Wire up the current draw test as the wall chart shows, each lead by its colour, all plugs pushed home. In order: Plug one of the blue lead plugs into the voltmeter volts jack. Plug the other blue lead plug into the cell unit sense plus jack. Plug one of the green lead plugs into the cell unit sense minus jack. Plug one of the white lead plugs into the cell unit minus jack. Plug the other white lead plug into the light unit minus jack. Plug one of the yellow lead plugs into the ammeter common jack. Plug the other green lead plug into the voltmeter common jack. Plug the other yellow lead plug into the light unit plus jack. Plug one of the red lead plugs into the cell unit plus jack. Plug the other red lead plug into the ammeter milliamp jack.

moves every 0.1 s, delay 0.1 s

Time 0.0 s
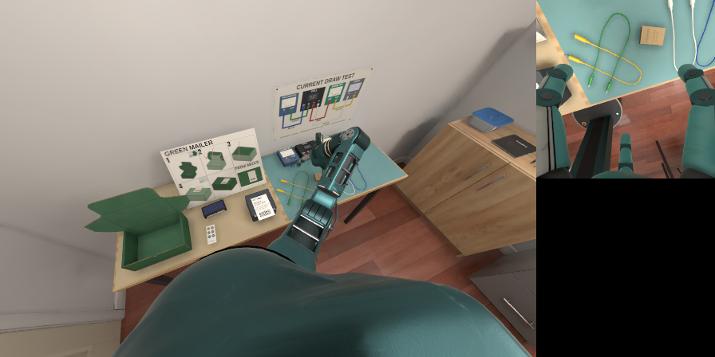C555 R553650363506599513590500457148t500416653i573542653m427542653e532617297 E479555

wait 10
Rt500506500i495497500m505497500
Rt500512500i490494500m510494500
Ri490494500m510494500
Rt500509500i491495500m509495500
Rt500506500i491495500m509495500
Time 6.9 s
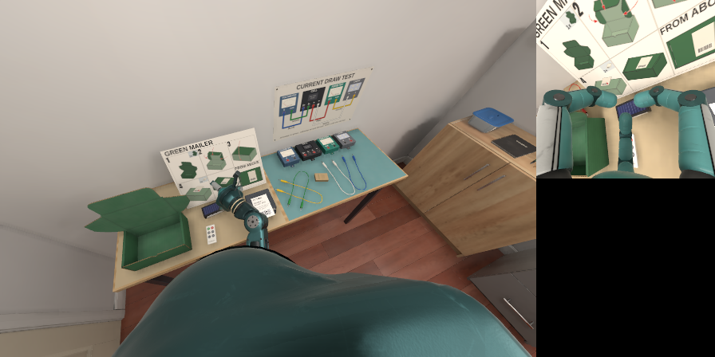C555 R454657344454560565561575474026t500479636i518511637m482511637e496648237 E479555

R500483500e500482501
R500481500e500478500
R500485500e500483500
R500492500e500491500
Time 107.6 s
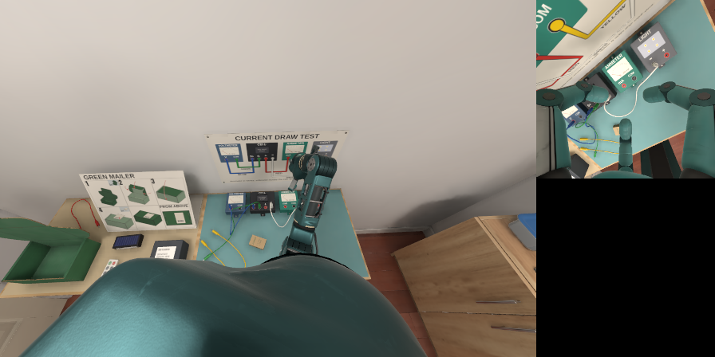C554 R527652354504598521552516416050t500467638i529517638m471517638e519639278 E531554

R447497497506468493500t500512498i490494498m510494498
R446495495505467493500t500500498i498499498m502499498
R446495493504467493500t500509495i487493493m513493493
R447496494504468494500t500503500i497498500m503498500
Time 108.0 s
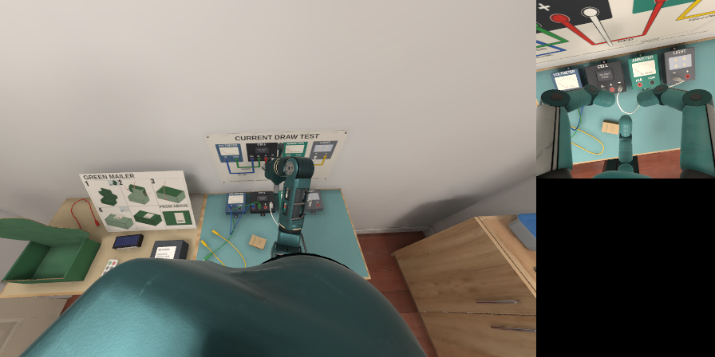C554 R508650353503595530583514446035t500474636i522513636m478513635e513640277 E531554

R448498495505468494500t500507499i494496498m506497498
R448499496506468494500t500509496i489494494m510494494
R447501496507468494500t500497501i501501502m499501502
R446504496507468495500t500502499i495497498m505497499
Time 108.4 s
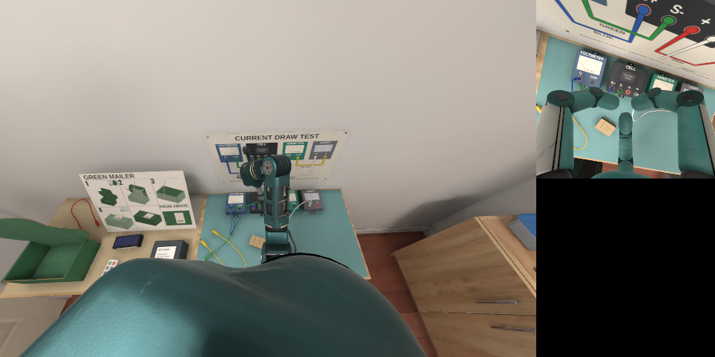C554 R485649351497593537599507490013t500484633i512507631m488507631e507640278 E531554

R445507497508467495500t500495504i507504506m493504506
R444511497508468494500
R443514495508468493500
R445515491509468494500
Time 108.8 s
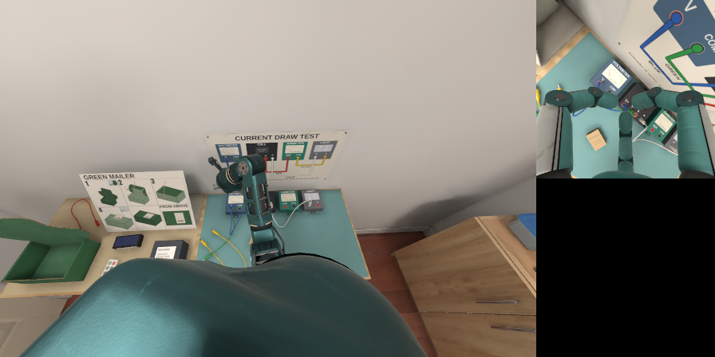C554 R459654350485588544591494542024t500480636i517510636m482510636e497638279 E531554

R449514487510468495500
R454510482511469497500
R460507477512469499500
R467511472512469501500
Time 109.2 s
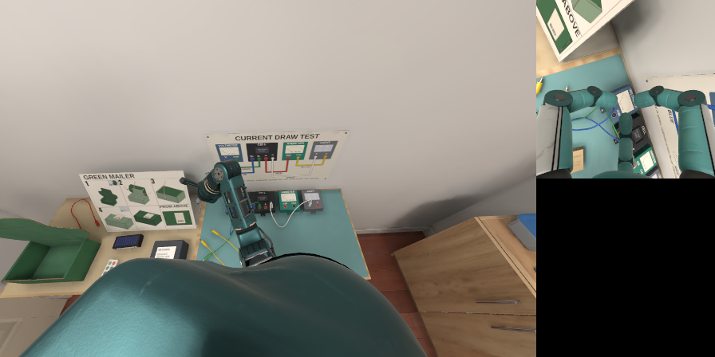C554 R440658344472583547567482572025t500479636i518510637m482511636e492638277 E531554

R473520469510469501500
R483538470507473499500
R492553474504478498500
R500559478500484496500
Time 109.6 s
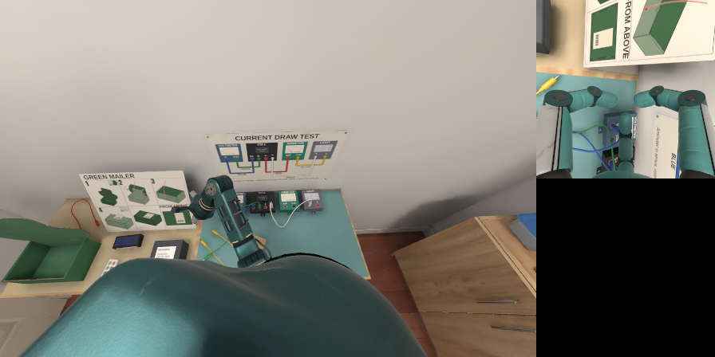C554 R430669332453578542533471590025t500479636i518510637m482511636e491641270 E531554

R506555481498488496500
R509549483498491495500
R510543485498494495500
R510536486498495496500
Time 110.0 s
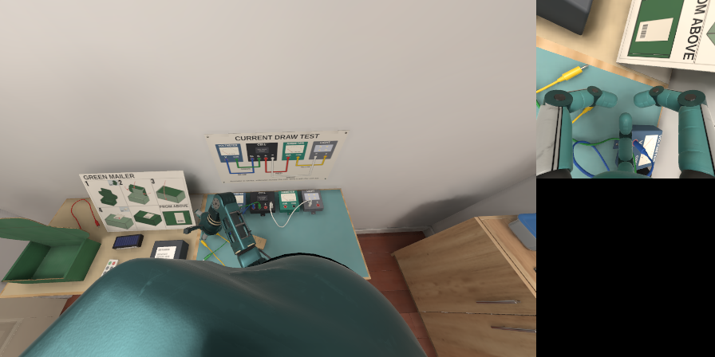C554 R432692324452581533516471594025t500479636i518510637m482511636e494644264 E531554

R509531487498496497500
R508524489498497497500
R507519491499497497500
R504511495
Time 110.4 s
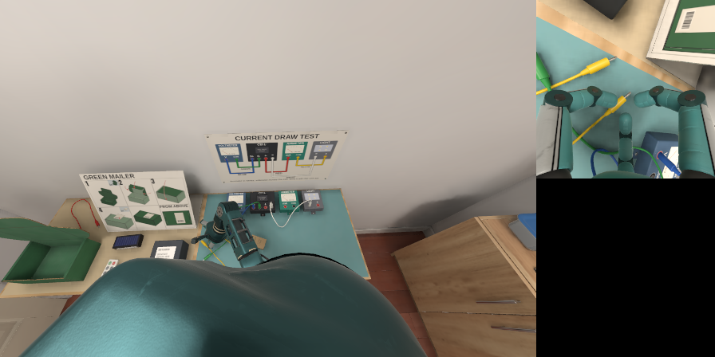C554 R436704319454584528509473596025t500479636i518510637m482511636e495645262 E531554

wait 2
R500499500
R500500501
R502504505
R503508508
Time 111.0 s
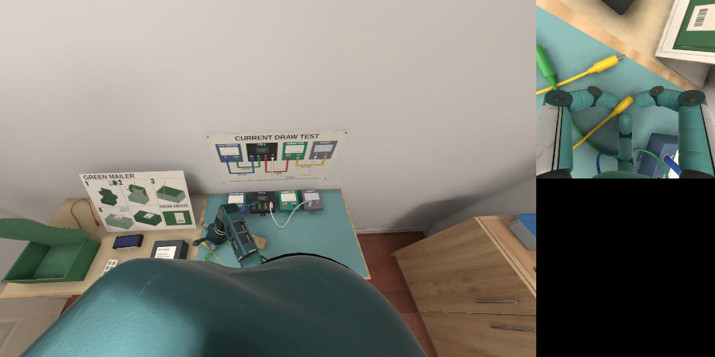C554 R436706318454585527508473596025t500479636i518510637m482511636e496645261 E531554

R502510506
R501511502
R500510500
R500508500
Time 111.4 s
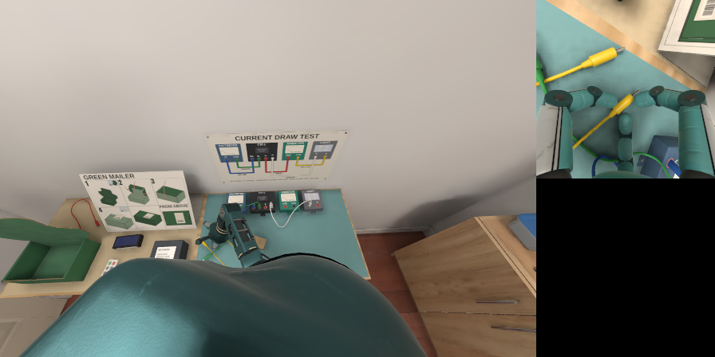C554 R437710320454585527508473596025t500479636i518510637m482511636e495644263 E531554

R500508500t500503501i497498500m502499501
Rt500505501i495497500m503498501
hold
Rt500505500i495497499m504498500
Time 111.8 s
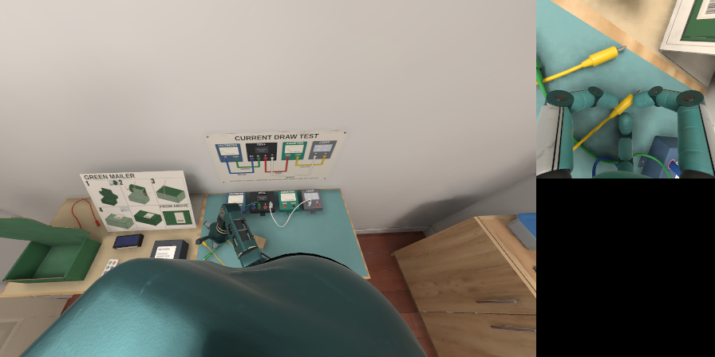C554 R437710321454585528508473596022t500481636i516509637m483510636e494644265 E531554

Rt500504500i495497499m504498500
Rt500504500
Rt500504500i500500501m503498500
Rt500499500i499500500m500500501
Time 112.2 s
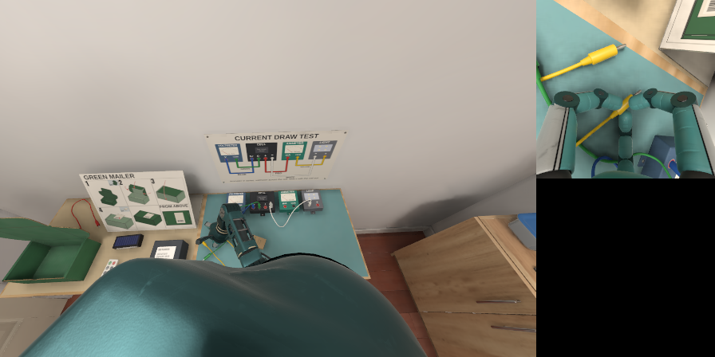C554 R437710321455585528508473596012t500487637i511507636m486508636e494644265 E531554

Rt500502498i496498498m504498498
hold
hold
R499504498m504498497
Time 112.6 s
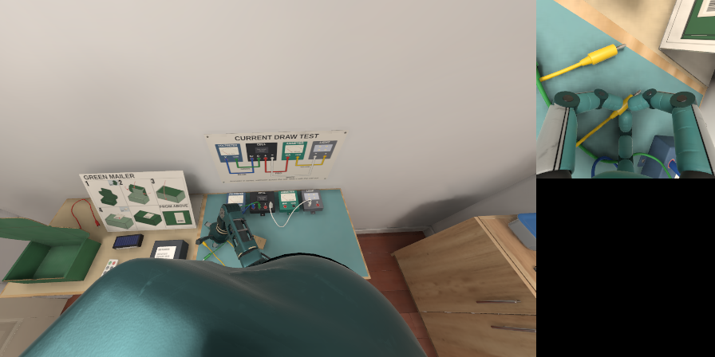C554 R437710321455585528508472596011t500487636i510506635m487508636e494644264 E531554

R499502498t500504497i497498499m505497497
R499500498
R499497498t500505497i497498499m507496496
R500493499t500505496i497498499m507495495
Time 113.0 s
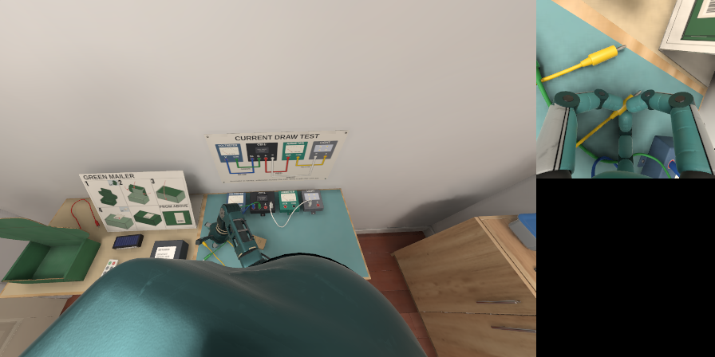C554 R437710320455585528508473596009t500487636i508505634m487508636e495644263 E531554

R500489500t500506496m508495494
R500485500t500506495i497498499m509494493
R500484500i498499499m509494493
R500489500i498499500m509494493
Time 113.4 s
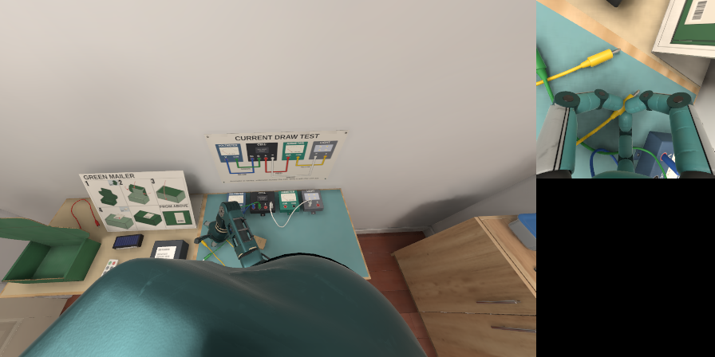C554 R437704320454585528508473596007t500487636i507504633m487508636e495644263 E531554

hold
Ri500500501m508494493
Rm508493493
Ri500500501m508493492
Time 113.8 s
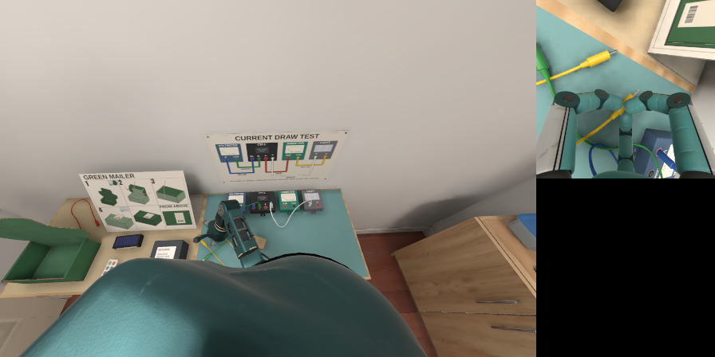C554 R437703320454585527508473596007t500487636i507504633m487508636e495644263 E531554

Rt500506495m508493492
Rm508493492
Ri500500502m508493492
Rm508492492
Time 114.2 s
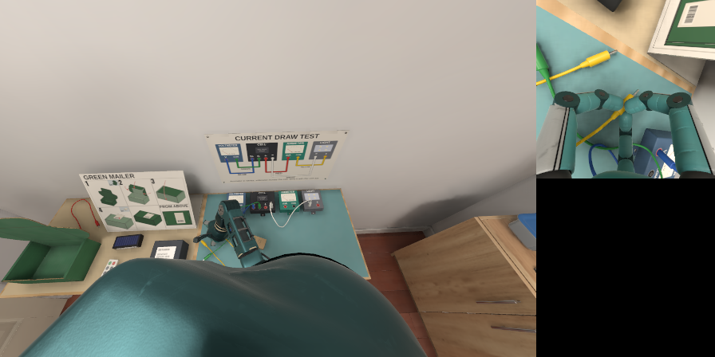C554 R437703320454585527508473596007t500487636i507504633m487508636e495644263 E531554

Rm508492492
Rt500506495m508492492
Rm508492492
R500500499m508492492
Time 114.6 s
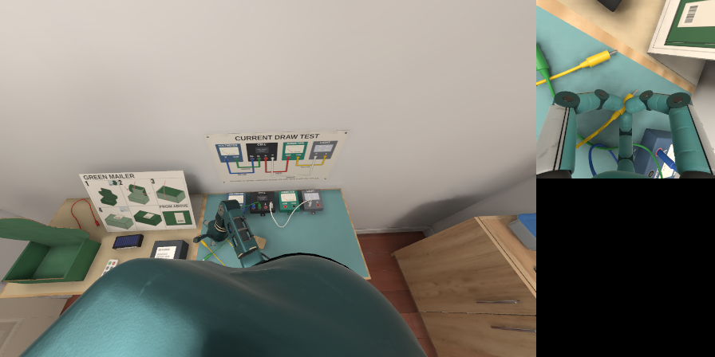C554 R437703320454585527508473596007t500487636i507504634m487508636e495644263 E531554

R501497495498505498500t500507495i500500502m508492492
R502492489497512497500m508492492
R504486481495520496500i501500501m509491491
R506480476494526495500m509491491
